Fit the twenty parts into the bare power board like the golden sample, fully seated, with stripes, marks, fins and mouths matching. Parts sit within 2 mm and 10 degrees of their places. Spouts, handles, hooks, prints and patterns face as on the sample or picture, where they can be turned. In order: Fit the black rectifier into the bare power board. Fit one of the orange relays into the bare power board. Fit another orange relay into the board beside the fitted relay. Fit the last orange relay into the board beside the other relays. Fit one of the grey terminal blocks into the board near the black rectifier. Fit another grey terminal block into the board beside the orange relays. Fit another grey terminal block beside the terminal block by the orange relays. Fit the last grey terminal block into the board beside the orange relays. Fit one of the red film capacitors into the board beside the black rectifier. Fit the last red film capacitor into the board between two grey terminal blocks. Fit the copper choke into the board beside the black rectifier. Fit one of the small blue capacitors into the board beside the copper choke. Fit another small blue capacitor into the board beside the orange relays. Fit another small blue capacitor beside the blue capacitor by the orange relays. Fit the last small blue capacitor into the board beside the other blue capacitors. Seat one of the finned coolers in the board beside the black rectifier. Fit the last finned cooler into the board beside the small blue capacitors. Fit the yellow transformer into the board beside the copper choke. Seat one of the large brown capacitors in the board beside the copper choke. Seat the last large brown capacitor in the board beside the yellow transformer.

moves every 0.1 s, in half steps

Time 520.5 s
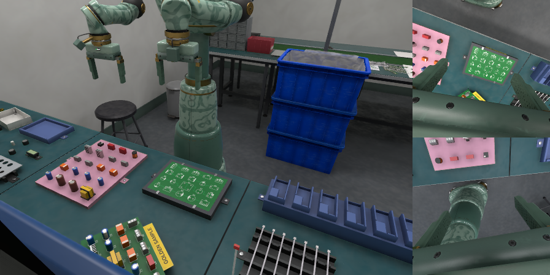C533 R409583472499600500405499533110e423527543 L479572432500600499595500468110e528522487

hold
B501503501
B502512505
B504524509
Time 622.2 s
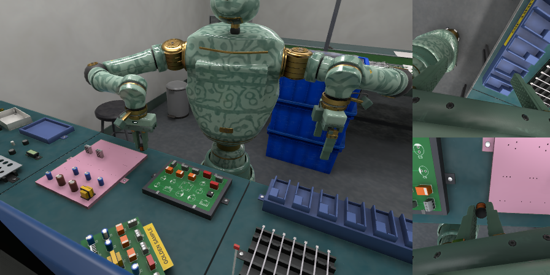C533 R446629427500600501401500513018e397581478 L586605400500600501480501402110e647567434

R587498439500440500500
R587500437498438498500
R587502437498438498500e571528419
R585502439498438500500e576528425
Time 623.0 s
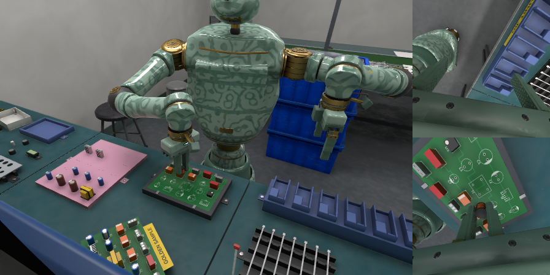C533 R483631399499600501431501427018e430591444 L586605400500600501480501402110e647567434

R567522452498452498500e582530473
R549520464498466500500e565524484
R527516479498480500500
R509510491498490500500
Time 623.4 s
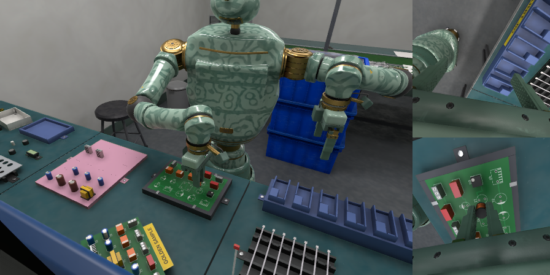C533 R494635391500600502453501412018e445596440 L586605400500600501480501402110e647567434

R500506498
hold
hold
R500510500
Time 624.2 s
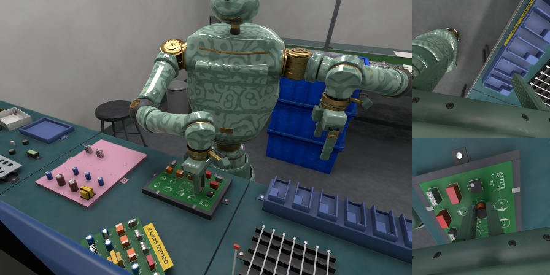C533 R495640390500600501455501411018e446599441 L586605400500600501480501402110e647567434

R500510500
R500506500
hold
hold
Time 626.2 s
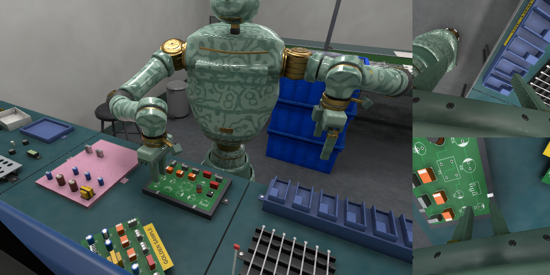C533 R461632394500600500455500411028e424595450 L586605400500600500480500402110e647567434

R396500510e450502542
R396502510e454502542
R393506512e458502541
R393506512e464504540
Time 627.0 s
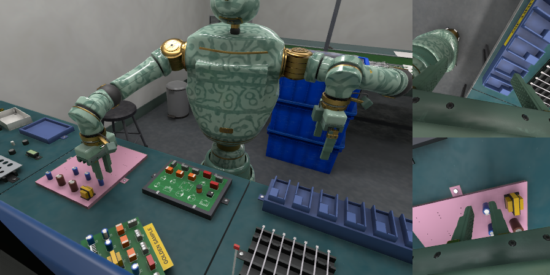C533 R418634399500600500455500411028e408597467 L586605400500600501480501402110e647567434

R465504505
R483500504
hold
hold
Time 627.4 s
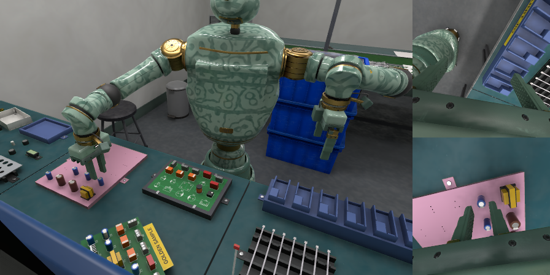C533 R414635400500600500455500411028e407597469 L586605400500600501480501402110e647567434

R502500500502500500500
hold
hold
R500512500498500500500
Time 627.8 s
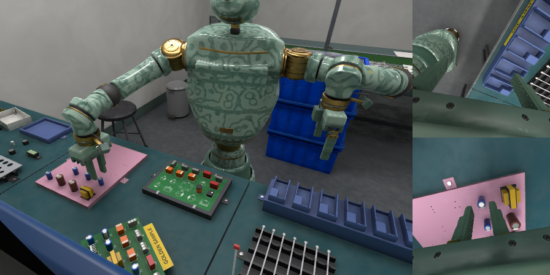C533 R415635399500600501455501411028e407597468 L586605400500600501480501402110e647567434

R500526500
R500530500
R500526500
R502518500
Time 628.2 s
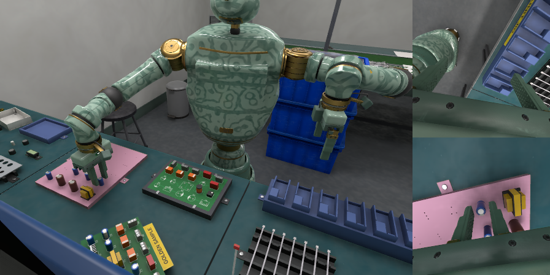C533 R415641399500600501455500411028e409600469 L586605400500600501480501402110e647567434

R502508500498498500482
hold
R500498502500500500500
hold
hold
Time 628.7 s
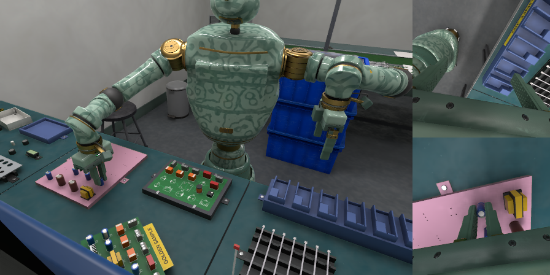C533 R415642399500600500455500411015e409601470 L586605400500600501480501402110e647567434

R500486500
R502470500500502500500
R510454501500506500500
R524444501500512500500
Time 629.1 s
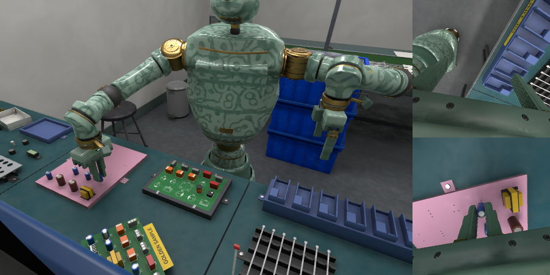C533 R416636399500600500453500412015e407597469 L586605400500600501480501402110e647567434

R548448502500526500500
R568460501500538500500
R585478501502546500500
R596492503502552498500e516488470
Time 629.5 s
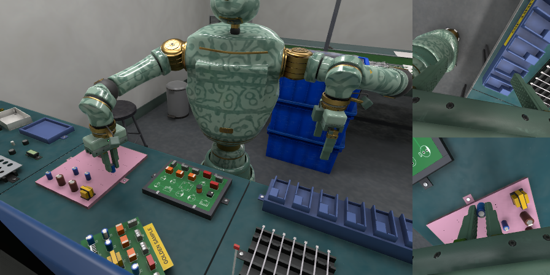C533 R430628399499600500432499427015e407590465 L586605400500600501480501402110e647567434

R601498501500554498500e522494469
R601500501500554498500
R598498503500554498500
R598498503500554500500
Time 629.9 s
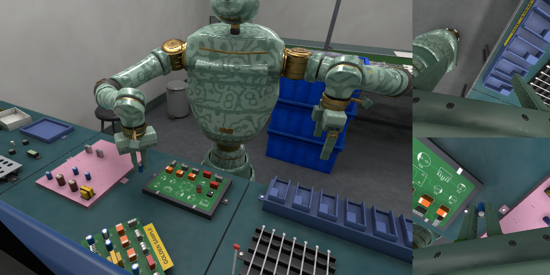C533 R452628399499600501408500460015e413588457 L586605400500600501480501402110e647567434

R599500501500554500500
R599502501500554498500e544492459
R596506503498554498500e548496460
R596512503498554498500e552496460
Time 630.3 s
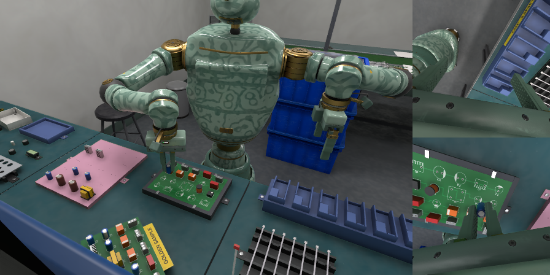C533 R471628399500600501400500495015e422585447 L586605400500600501480501402110e647567434

R597516501500554498500e557496463
R593520502500550498500e559500465
R576520502500542500500e550504474
R554520501498532500500
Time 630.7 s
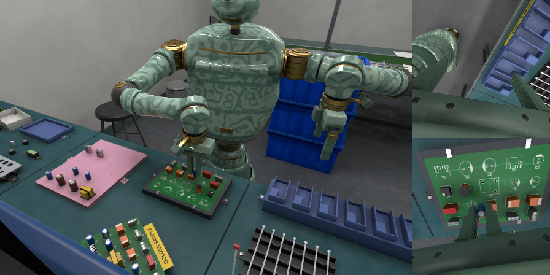C533 R493633399500600501407499537015e435584440 L586605400500600501480501402110e647567434

R532514500498518498500
R514508502500508498500
R504502503
hold
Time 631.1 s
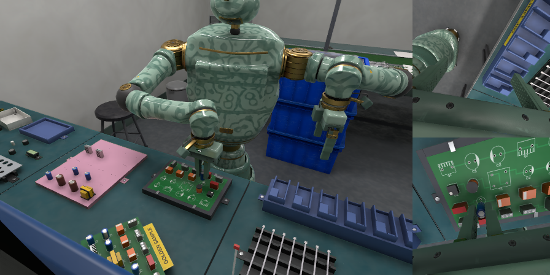C533 R497635399500600501411500545015e438585439 L586605400500600501480501402110e647567434

R500500500
hold
R500500500
R498508500
R498516500498500502500
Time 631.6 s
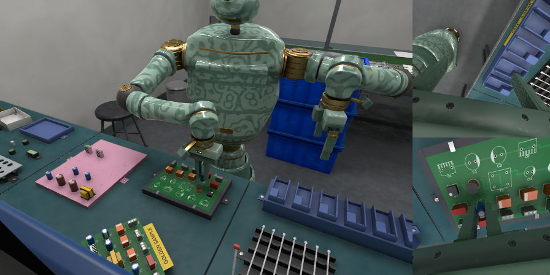C533 R497637399500600501411500545015e438586439 L586605400500600501480501402110e647567434

R500516500
R502512500
R500512500
R498512500
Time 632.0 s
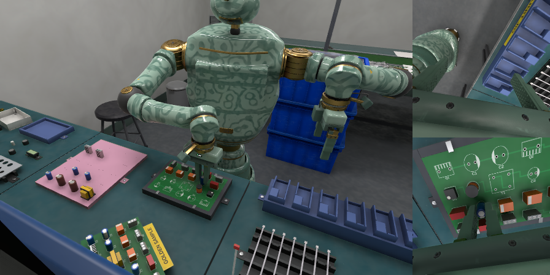C533 R497640399500600500411500545015e438588439 L586605400500600501480501402110e647567434

R500508500
hold
hold
R500502502500500500510
R500502502500500500507
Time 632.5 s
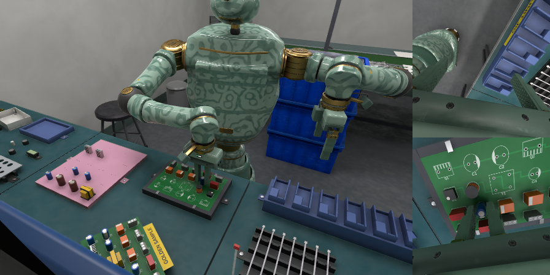C533 R497640399500600500411499545025e438588439 L586605400500600501480501402110e647567434

hold
hold
R500494500
R500482500
R496470501
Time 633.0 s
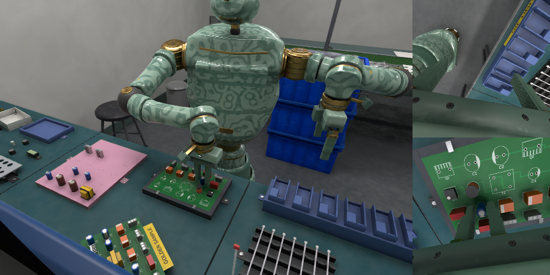C533 R497640399500600500411500545022e438587439 L586605400500600501480501402110e647567434

R490462503
R475466503
R453480504
R431492505500500500506e448502527
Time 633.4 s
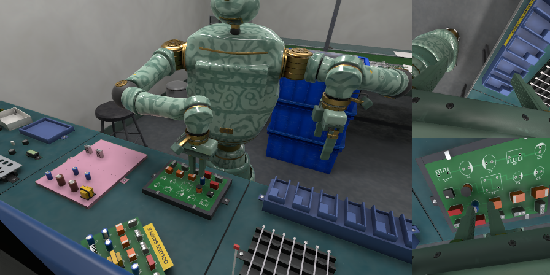C533 R493633399500600500411500545022e433583440 L586605400500600501480501402110e647567434

R415496505e439506536
R404498507e436504544
R402498507e437502546
R402498507e443502547
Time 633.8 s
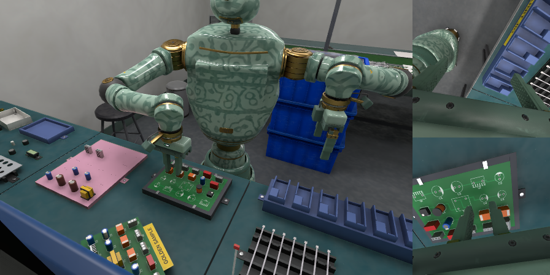C533 R474632400500600500411500545028e419584449 L586605400500600501480501402110e647567434

R402500507
R402500505
R404498507
R404498507502500500500
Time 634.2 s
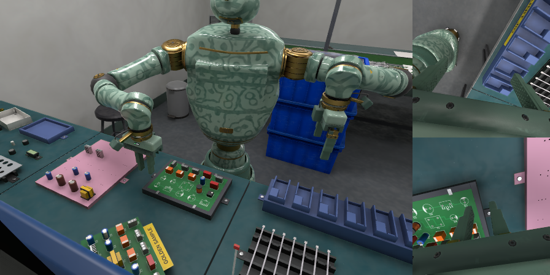C533 R450632402500600500411500545028e408584460 L586605400500600501480501402110e647567434

R402500505
R402502507
R404502507
R402504507
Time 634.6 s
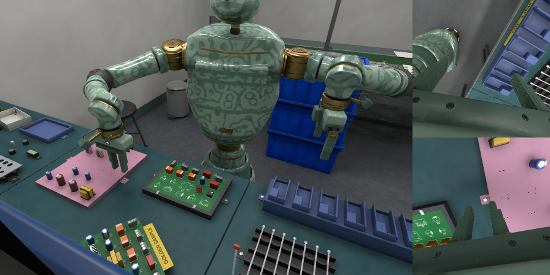C533 R428632404500600501411500545028e402583470 L586605400500600501480501402110e647567434

R402506505500502500500
R408508506
R417508505
R433506505e494508513
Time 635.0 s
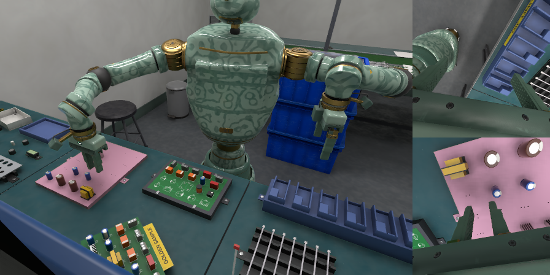C533 R408634405501600501411500545028e398583476 L586605400500600501480501402110e647567434

R457504504
R477502503
R492500501
hold
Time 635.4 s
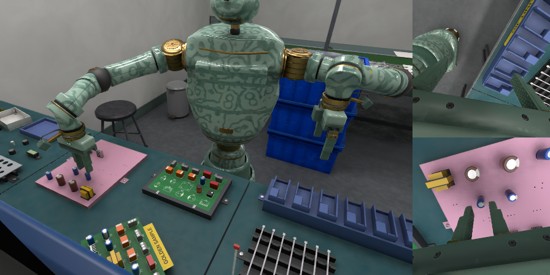C533 R402635406501600501411500545028e398584477 L586605400500600501480501402110e647567434

hold
hold
R500512500
R500526500498498502500
